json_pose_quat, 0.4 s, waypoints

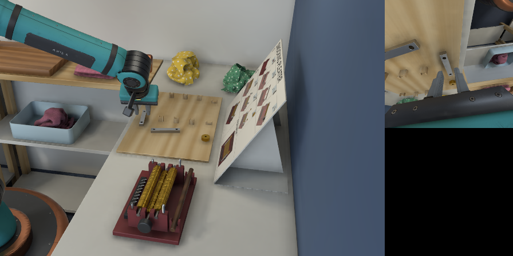R 452 360 42, -16 49 -86, -95 -31 0, 26. Camera 984 -684 688, -28 81 -52, 94 34 2
{"arm": {"position": [0.452, 0.360, 0.042], "rotation": [0.154, -0.780, 0.567, 0.216], "gripper": 0.026}}

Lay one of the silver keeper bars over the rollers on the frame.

{"arm": {"position": [0.452, 0.359, 0.025], "rotation": [0.154, -0.781, 0.566, 0.216]}}
